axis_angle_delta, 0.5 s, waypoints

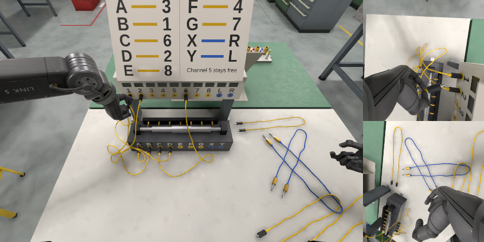R 358 -439 239, 36 92 -16, 1 -17 -99, 24, tips 13 14 90, 13 64 91, 5 37 62, -8 34 55, -18 33 50. L 506 165 263, 61 -54 -58, 44 -37 81, 0, tips 13 -30 91, 16 -43 92, 6 -38 52, -9 -36 47, -18 -35 43. Base. Head 0 53. Camera 127 -1 676, 61 0 -80, 0 -100 0

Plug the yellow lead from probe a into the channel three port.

right position: 0.0 0.0 0.0; gripper: 2.4; thumb: 0.0 -0.1 0.1; middle: 0.0 0.0 0.0; ring: 0.0 0.0 0.0; little: 0.1 0.0 -0.1
left position: 1.6 -5.5 -2.4; rotation: 0.14 -0.39 -0.91 25.1; thumb: 0.3 -0.8 -0.3; index: 0.1 0.7 -0.4; ring: 0.0 0.0 -0.1; little: 0.0 0.1 0.1
base: 0.0 0.0 0.0
